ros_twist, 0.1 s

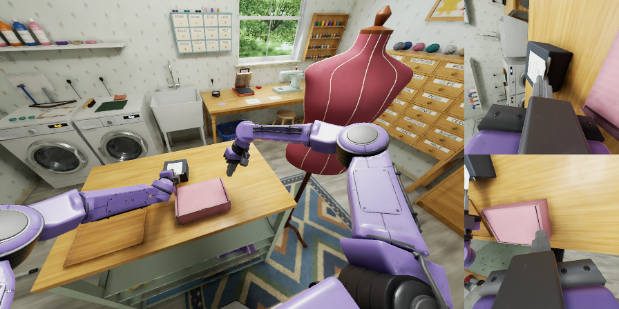R 567 -187 149, 1 35 -94, -3 -94 -35, 0. L 702 61 92, 85 -14 -51, -51 8 -86, 0. Base. Camera 116 -30 662, 71 -27 -65, -36 -93 0

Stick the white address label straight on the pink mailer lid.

right_twist: {linear: {x: 0.000, y: 0.000, z: 0.000}, angular: {x: 0.00, y: 0.00, z: 0.00}}
right_gripper: {position: 0.000}
left_twist: {linear: {x: -0.010, y: 0.003, z: 0.147}, angular: {x: 0.00, y: 0.00, z: 0.00}}
left_gripper: {position: 0.000}
cmd_vel: {linear: {x: 0.000, y: 0.000}, angular: {z: 0.00}}
